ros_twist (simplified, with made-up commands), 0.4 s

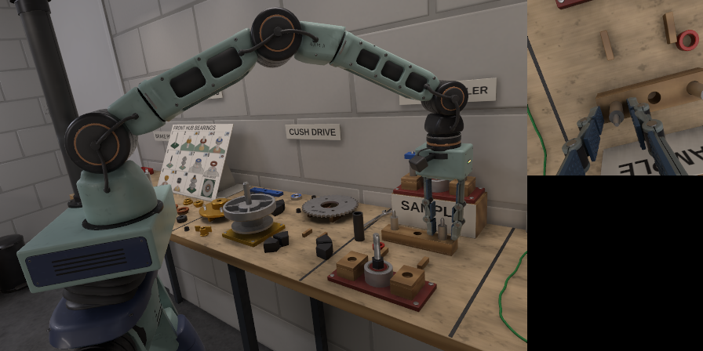R 682 0 57, 0 1 -100, -64 77 1, 37. Base. Camera 255 -687 436, 8 96 -27, 98 -12 -14

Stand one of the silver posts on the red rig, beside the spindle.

twist: {linear: {x: 0.000, y: 0.000, z: 0.000}, angular: {x: 0.00, y: 0.00, z: 0.00}}
gripper: {position: 0.000}
cmd_vel: {linear: {x: 0.000, y: 0.000}, angular: {z: 0.000}}
